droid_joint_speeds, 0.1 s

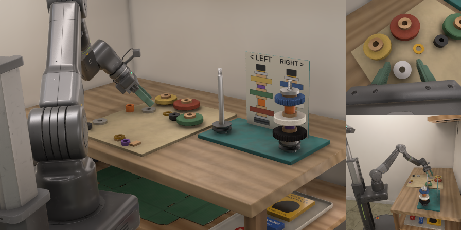R joints -25 62 63 -47 60 -69, 742 109 51, 32 -55 -77, -86 -51 1, 59. Torso joints 471. Base. Camera -926 -705 617, 87 38 -32, 38 -92 -6

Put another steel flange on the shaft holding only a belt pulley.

[-0.02, 0.02, 0.00, -0.01, -0.01, 0.03, 0.46, 0.001, 0.000, 0.000, 0.00]
